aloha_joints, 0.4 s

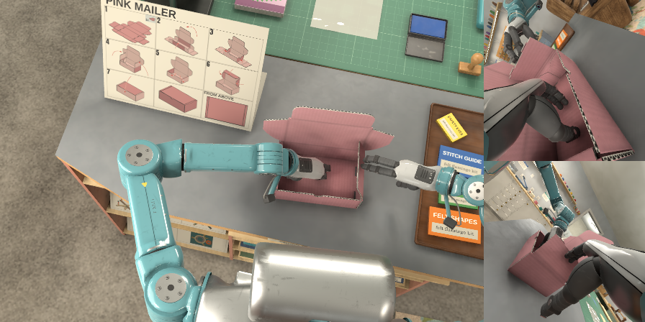R joints 56 58 -50 104 122 -47 -68, 495 -152 99, 24 48 -85, 6 86 50, 96, tips 15 -10 123, 21 106 124, 4 105 126. L joints 86 35 -91 111 61 -48 5, 481 31 19, 21 4 -98, -27 96 -2, 50, tips 15 -14 124, 21 -80 126, 4 -80 125. Torso joints 262. Base. Camera -19 97 1283, 37 8 -93, 22 -97 1
[1.500, 0.612, -1.596, 1.933, 1.066, -0.834, 0.079, 0.52, 0.015, -0.014, 0.124, 0.021, -0.080, 0.126, 0.004, -0.080, 0.125, 0.984, 1.012, -0.873, 1.820, 2.121, -0.826, -1.192, 1.00, 0.015, -0.010, 0.123, 0.021, 0.106, 0.124, 0.004, 0.105, 0.126, 0.262, 0.000, 0.000, 0.000]

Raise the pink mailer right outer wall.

[1.475, 0.614, -1.607, 1.916, 1.053, -0.808, 0.070, 0.50, 0.019, -0.018, 0.125, 0.021, -0.082, 0.126, 0.004, -0.079, 0.125, 0.978, 1.093, -0.808, 1.707, 2.175, -0.993, -1.289, 0.68, 0.015, 0.010, 0.125, 0.021, 0.091, 0.126, 0.004, 0.085, 0.125, 0.262, 0.000, 0.000, 0.000]
